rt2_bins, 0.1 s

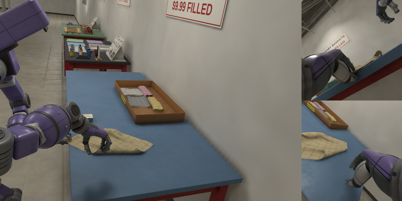R 479 -196 132, 7 2 -100, 96 28 7, 38, tips 15 20 124, 21 73 125, 4 74 125, -12 74 122. L 376 93 5, 87 6 -49, -49 -4 -87, 12, tips 15 -33 124, 21 -59 126, 4 -61 125, -12 -60 122. Base. Camera 363 -1011 694, 34 86 -37, 94 -32 12

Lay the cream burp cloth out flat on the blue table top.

0 128 128 128 128 128 128 154 128 128 128 128 128 128 128 128 128 128 128 128 128 128 129 128 128 128 236 129 125 126 128 130 127 128 128 128 128 128 128 128 128 128
